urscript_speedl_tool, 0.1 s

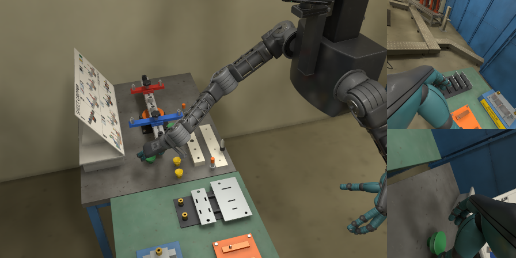R -215 1127 1138, -20 82 54, -94 0 -34, 64, tips 15 7 124, 24 87 125, 6 87 125, -10 40 66. L 393 799 598, -76 62 20, 5 -24 97, 96, tips 15 12 123, 21 -106 124, 4 -106 125, -13 -107 122. Base. Camera 1202, -2 65 76, 100 3 0

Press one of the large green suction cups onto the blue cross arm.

speedl(in_tool([-0.002, 0.007, 0.043, 0.00, 0.00, 0.00]), a=5) # right
rq_move(84) # right
set_thumb([0.000, 0.000, 0.000]) # right
set_index([0.000, 0.000, 0.000]) # right
set_middle([0.000, 0.000, 0.000]) # right
set_ring([0.000, 0.000, 0.000]) # right
speedl(in_tool([0.000, 0.000, 0.000, 0.00, 0.00, 0.00]), a=5) # left
rq_move(0) # left
set_thumb([0.000, 0.000, 0.000]) # left
set_index([0.000, 0.000, 0.000]) # left
set_middle([0.000, 0.000, 0.000]) # left
set_ring([0.000, 0.000, 0.000]) # left
set_base([0.000, 0.000, 0.00])
